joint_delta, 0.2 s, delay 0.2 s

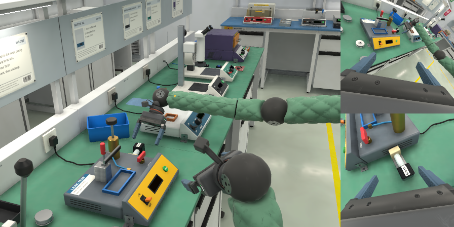R joints 71 -1 -47 33 -92 82 -76, 1038 126 920, -12 70 -70, 99 17 0, 110. L joints -2 44 51 140 -88 91 16, 480 490 1178, 73 -49 -48, -36 -87 34, 110. Torso joints 666. Camera 103 1077 1640, 58 -70 -41, -77 -63 -1

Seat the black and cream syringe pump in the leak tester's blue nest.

R494479493462496473478500 L500500500501500500500500
